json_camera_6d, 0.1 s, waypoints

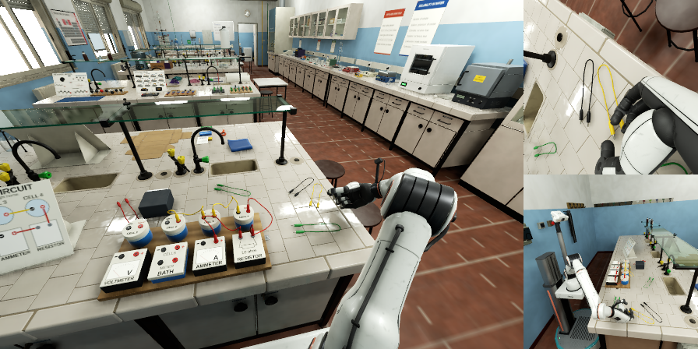R 306 87 908, -97 12 21, 24 25 94, 17, tips 24 40 155, 24 94 157, 9 62 105, -14 57 94, -30 55 85. Base. Camera 1599, 0 -81 -59
{"arm": {"position": [0.306, 0.087, 0.908], "rotation": [-0.061, -0.961, 0.269, 0.236, 0.248, 0.940], "gripper": 0.017, "thumb": [0.024, 0.040, 0.155], "index": [0.024, 0.094, 0.157], "middle": [0.009, 0.062, 0.105], "ring": [-0.014, 0.057, 0.094], "little": [-0.030, 0.055, 0.085]}, "base": [0.000, 0.000, 0.000]}

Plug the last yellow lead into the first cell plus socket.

{"arm": {"position": [0.290, 0.092, 0.933], "rotation": [-0.493, -0.869, -0.035, 0.139, -0.119, 0.983], "gripper": 0.017, "thumb": [0.024, 0.040, 0.155], "index": [0.024, 0.094, 0.156], "middle": [0.009, 0.062, 0.106], "ring": [-0.014, 0.057, 0.093], "little": [-0.030, 0.055, 0.085]}, "base": [0.000, 0.000, 0.000]}
